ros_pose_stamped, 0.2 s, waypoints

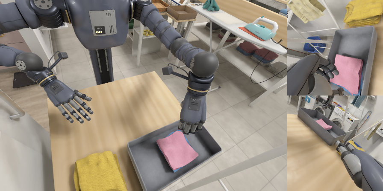R 440 -217 900, 13 24 -96, 91 37 21, 30, tips 56 104 75, 27 143 97, 5 154 102, -18 145 98, -40 123 85. L 693 120 964, -3 22 -97, -76 63 17, 30, tips 15 -24 124, 21 -70 125, 4 -70 125, -12 -70 122, -28 -72 109. Base. Camera 815 -160 1389, -52 36 -77, 44 89 12
right_pose: {position: {x: 0.4403, y: -0.2168, z: 0.9004}, orientation: {x: -0.546, y: -0.827, z: -0.137, w: 0.014}}
right_gripper: {position: 0.0296}
right_thumb: {thumb_x: 0.0557, thumb_y: 0.1038, thumb_z: 0.0745}
right_index: {index_x: 0.0269, index_y: 0.1433, index_z: 0.0966}
right_middle: {middle_x: 0.0045, middle_y: 0.1536, middle_z: 0.1021}
right_ring: {ring_x: -0.0178, ring_y: 0.1448, ring_z: 0.0978}
right_little: {little_x: -0.0400, little_y: 0.1228, little_z: 0.0852}
left_pose: {position: {x: 0.6930, y: 0.1198, z: 0.9640}, orientation: {x: -0.417, y: 0.902, z: 0.107, w: 0.032}}
left_gripper: {position: 0.0303}
left_thumb: {thumb_x: 0.0150, thumb_y: -0.0244, thumb_z: 0.1243}
left_index: {index_x: 0.0207, index_y: -0.0696, index_z: 0.1251}
left_middle: {middle_x: 0.0039, middle_y: -0.0697, middle_z: 0.1252}
left_ring: {ring_x: -0.0122, ring_y: -0.0698, ring_z: 0.1220}
left_little: {little_x: -0.0275, little_y: -0.0720, little_z: 0.1094}
base: {forward: 0.0000, left: 0.0000, turn_left: 0.000}

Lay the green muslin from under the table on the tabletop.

right_pose: {position: {x: 0.4402, y: -0.2166, z: 0.9004}, orientation: {x: -0.546, y: -0.827, z: -0.137, w: 0.013}}
right_gripper: {position: 0.0297}
right_thumb: {thumb_x: 0.0554, thumb_y: 0.1035, thumb_z: 0.0746}
right_index: {index_x: 0.0270, index_y: 0.1434, index_z: 0.0965}
right_ring: {ring_x: -0.0179, ring_y: 0.1449, ring_z: 0.0976}
left_pose: {position: {x: 0.6798, y: 0.1362, z: 0.9688}, orientation: {x: -0.476, y: 0.873, z: 0.109, w: -0.005}}
left_thumb: {thumb_x: 0.0150, thumb_y: -0.0245, thumb_z: 0.1243}
left_index: {index_x: 0.0207, index_y: -0.0694, index_z: 0.1250}
left_middle: {middle_x: 0.0039, middle_y: -0.0696, middle_z: 0.1252}
left_ring: {ring_x: -0.0128, ring_y: -0.0692, ring_z: 0.1219}
left_little: {little_x: -0.0281, little_y: -0.0717, little_z: 0.1090}
base: {forward: -0.0001, left: 0.0000, turn_left: 0.000}
